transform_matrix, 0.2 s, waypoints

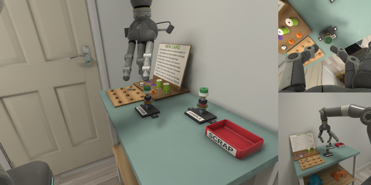R 553 137 163, 0 0 -100, -67 -74 0, 35, tips 0 -31 176, 30 124 157, 0 27 178, -30 124 157. Base. Camera 293 -341 300, 40 84 -38, 89 -46 -8
matrix: 0.738 -0.675 -0.003 0.553 -0.675 -0.738 0.001 0.137 -0.003 0.002 -1.000 0.163; gripper: 0.035; thumb: 0.000 -0.031 0.176; index: 0.030 0.124 0.157; middle: 0.000 0.027 0.178; ring: -0.030 0.124 0.157
base: 0.000 0.000 0.000

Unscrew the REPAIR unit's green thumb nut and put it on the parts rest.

matrix: 0.471 -0.882 -0.002 0.550 -0.882 -0.471 0.001 0.131 -0.002 0.001 -1.000 0.164
base: 0.000 0.000 -0.001
